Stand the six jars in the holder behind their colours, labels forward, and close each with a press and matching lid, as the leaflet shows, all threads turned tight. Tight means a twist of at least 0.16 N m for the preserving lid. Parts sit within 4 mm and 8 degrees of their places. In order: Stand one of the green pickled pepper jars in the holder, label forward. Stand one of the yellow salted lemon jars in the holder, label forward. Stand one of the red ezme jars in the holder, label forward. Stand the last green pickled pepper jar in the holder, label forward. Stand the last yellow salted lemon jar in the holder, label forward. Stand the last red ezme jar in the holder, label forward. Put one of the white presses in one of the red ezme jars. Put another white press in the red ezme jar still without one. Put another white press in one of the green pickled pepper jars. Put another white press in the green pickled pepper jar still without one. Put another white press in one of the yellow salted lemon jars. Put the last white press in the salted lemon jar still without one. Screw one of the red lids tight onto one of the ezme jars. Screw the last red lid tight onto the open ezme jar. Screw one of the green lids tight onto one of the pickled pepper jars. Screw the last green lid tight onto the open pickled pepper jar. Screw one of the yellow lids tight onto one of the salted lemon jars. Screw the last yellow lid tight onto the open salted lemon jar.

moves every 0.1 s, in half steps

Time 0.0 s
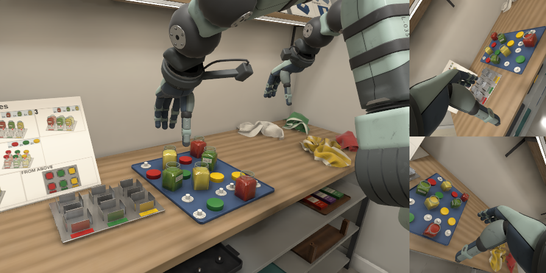C519 R555535448501600500460501592081t513490603i518589604m503590605r489590602e630479407 L492539375499600500539501408080t513510603i518411604m503411605r489410602e555467363

R504498499 L504498499
R504494499 L504492499
R504480499e498484499 L502478499e498482501
R504462499e496466501 L501462498e496466501
R503450497e496458499 L503452497e498456501
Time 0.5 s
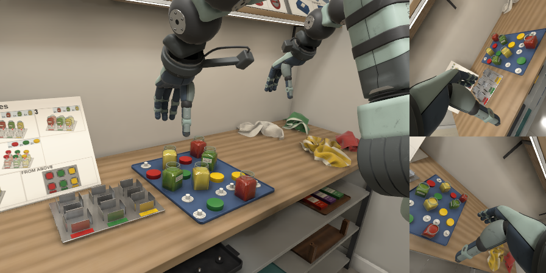C519 R555530448501600500460501592081t513490603i518589604m503590605r489590602e630475407 L491534375500600500539501408080t513510603i518411604m503411605r489410602e555463362

R503450497e497458497 L504448499e502458499
R504454499e498460499 L504452499e500458500
R504462499e497462503 L504462499e497460503
R502474499e498468507 L504476499e492468507
hold
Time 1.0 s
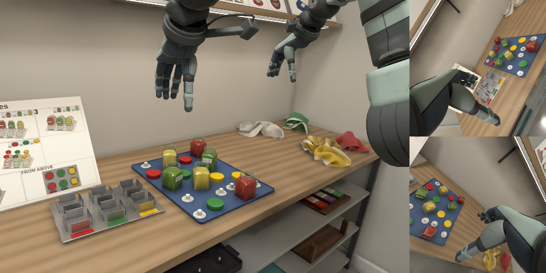C519 R555520448501600500460501592081t513490603i518589604m503590605r489590602e630464407 L492524375500600500539501408080t513510603i518411604m503410605r489410602e555452363

hold
hold
hold
hold
B502502497
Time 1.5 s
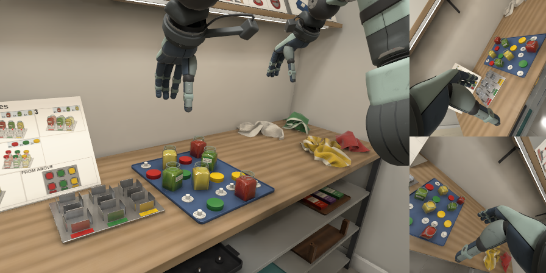C519 R555520448501600500460501592081t513490603i518589604m503590605r489590602e630464407 L492524375500600500539501408080t513510603i518411604m503411605r489410602e555451363

B507509488
B515520475
B524531462
R490504503 B532540451
B536545444
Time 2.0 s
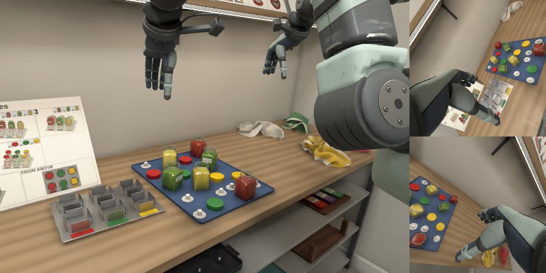C519 R552520461501600500473501596081t513490603i518589604m503590605r489590602e622464411 L480524398499600501527501404080t513510603i518411604m503411605r489410602e543452375

B538547441
B538546441
B536543445
B531537453
B523529463
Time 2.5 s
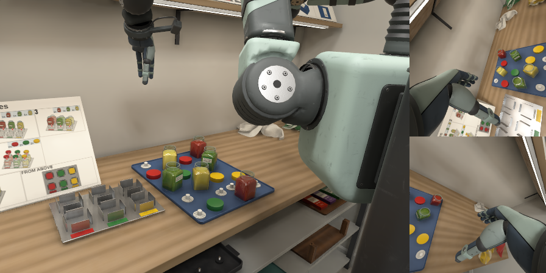C519 R550520485501600499492501600081t513490603i518589604m503590605r489590602e609463421 L466524437500600500507500400080t513510603i518411604m503410605r489410602e524451402

B514518476
B506508490
hold
hold
hold
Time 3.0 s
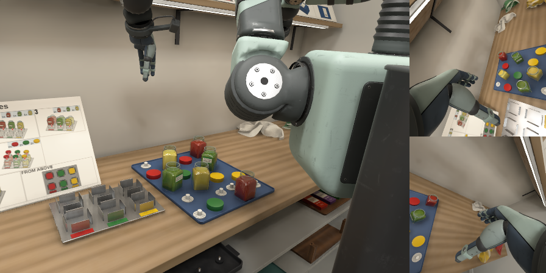C519 R551519486500600500495500600081t513490603i518589604m503590605r489590602e607463423 L466523441499600501504501400080t513510603i518411604m503411605r489410602e521451408

hold
hold
hold
hold
hold
